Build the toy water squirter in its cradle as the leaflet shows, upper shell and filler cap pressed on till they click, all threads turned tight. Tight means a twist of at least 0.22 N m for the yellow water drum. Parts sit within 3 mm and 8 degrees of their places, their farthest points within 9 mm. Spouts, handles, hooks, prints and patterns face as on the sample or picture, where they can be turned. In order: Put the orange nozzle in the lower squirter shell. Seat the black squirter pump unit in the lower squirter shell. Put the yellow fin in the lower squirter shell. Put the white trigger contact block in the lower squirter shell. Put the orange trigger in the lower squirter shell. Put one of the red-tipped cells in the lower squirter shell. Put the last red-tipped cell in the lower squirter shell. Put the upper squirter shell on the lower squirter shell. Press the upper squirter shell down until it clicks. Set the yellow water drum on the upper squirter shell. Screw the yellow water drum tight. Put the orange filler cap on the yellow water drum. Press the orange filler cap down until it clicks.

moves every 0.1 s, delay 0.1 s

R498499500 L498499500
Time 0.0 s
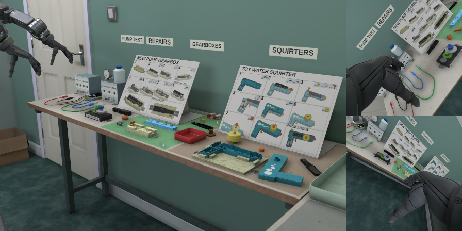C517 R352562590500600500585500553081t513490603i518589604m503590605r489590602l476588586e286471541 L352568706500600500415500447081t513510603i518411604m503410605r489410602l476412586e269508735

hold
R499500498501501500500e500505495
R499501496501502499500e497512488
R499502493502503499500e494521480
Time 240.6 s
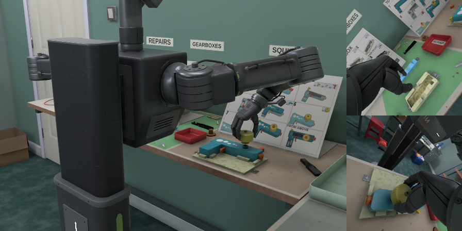C517 R558610549500600500405500469047t512510604i518569605m504569605r489564602l477564592e581540490 L462599617500600500416500445014t513479604i513442605m506464562r491467555l482467550e371555583

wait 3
R500499499
hold
hold
R501502498
R502504498
R502504498
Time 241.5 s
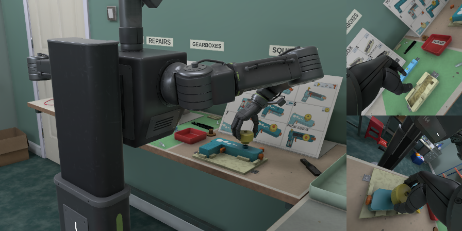C517 R558610549500600500405500469047t512510604i518569605m504569605r489564602l477564592e581540490 L462599617500600500416500445014t513479604i513442605m506464562r491467555l482467550e371555583

hold
hold
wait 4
R499502499
R499505498
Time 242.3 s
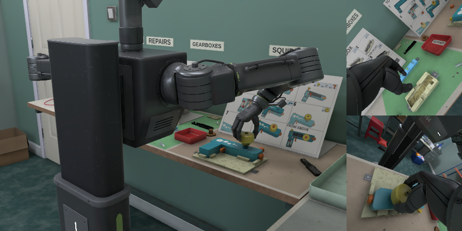C517 R559612548500600500405500469047t512510604i518569605m504569605r489564602l477564592e581541490 L462599617500600500416500445014t513479604i513442605m506464562r491467555l482467550e371555583

R499506498500499499500
R500506498
hold
R500502499
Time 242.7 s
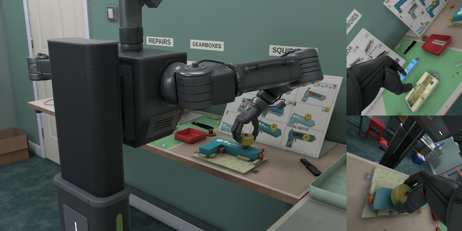C517 R558613548500600500405501468047t512510604i518569605m504569605r489564602l477564592e581542490 L462599617500600500416500445014t513479604i513442605m506464562r491467555l482467550e371555583

hold
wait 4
R500501499500505500500t502530493i499485498m501488498r500497499
R500501499500510500500t502531493i499484498
R500501499500517500500
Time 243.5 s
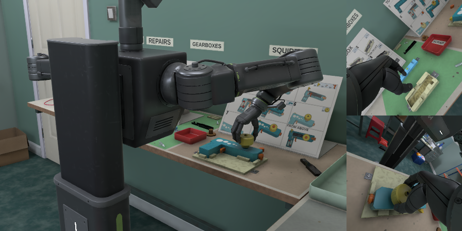C517 R558614548501600500405501470047t512510604i518569605m504569605r489564602l477564592e581542490 L462599617500600500416500445014t513479604i513442605m506464562r491467555l482467550e371555583

R500501499500524500500e505498484
R499501499500532500500
R499501498500539500500e508501468
R499501498500545500500
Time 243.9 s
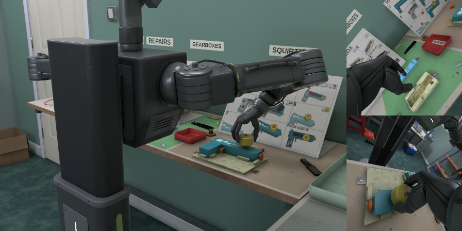C517 R558614548501600500400501495047t512510604i517568605m504569605r489563602l477564592e582541485 L462599617500600500416500445014t513479604i513442605m506464562r491467555l482467550e371555583

R500501498500548501500
R500501499500549501500t503532493
R500501499501549500500e502492469
R500502499501550500500e501493472
